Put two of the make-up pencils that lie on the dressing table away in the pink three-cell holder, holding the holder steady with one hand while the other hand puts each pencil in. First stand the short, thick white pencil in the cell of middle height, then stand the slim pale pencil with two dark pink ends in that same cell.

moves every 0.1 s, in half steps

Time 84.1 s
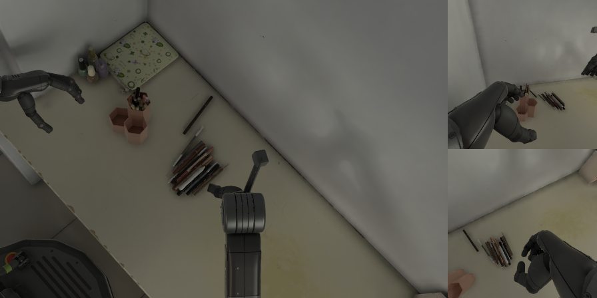C568 R537750317448573545579561491002t518533606i519557607m506543573r490540565l479539559e541735227 L452750356561572466434522428076t515498625i521407626m504408625r488407622l473406607e328718361

R494518497498534523500t500502500i500499500m500500499 L503544497497500476500e486654477
R493518499498536523500t500499501i499503501m500500501e500506497 L501546496497498476500e489636464
R493518499496536523500e501496493 L503546494497494479500
R491518498496536523500e500498494 L502548491499492480500
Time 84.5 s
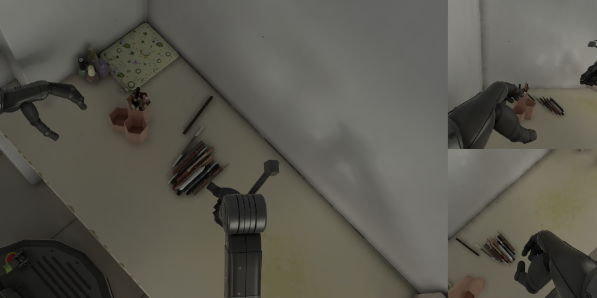C568 R536753317450566556563572472003t517533606i518560608m506543574r490540566l479540559e541736226 L453759356572561466440531426076t515498625i521407626m504408625r488407622l473406607e326746354

R491516498496536523500i500501500 L502548489500490482500
R490520499494534522500 L502548489499488483500
R492518500494534522500 L504546490499486486500
R492516500493536520500 L506542490497484489500
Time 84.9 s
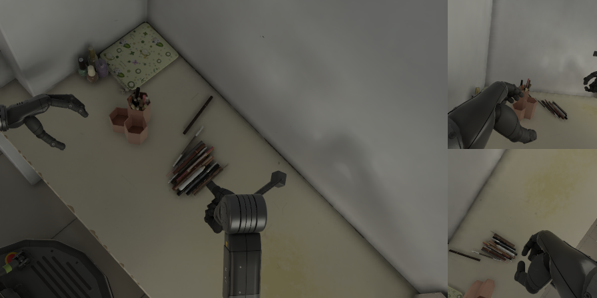C568 R535757318455561565543579455004t518533606i518560608m506543574r490540566l479540559e541738226 L454768354581552473450537422076t515498625i521408626m504408625r488407622l473406607e327767340

R490516499493536520500 L509538492497482492500
R489516501493536520500 L510532498494478495500
R490516502491536522500 L513526506493474499500
R490514502491534522500 L514516515490476502500
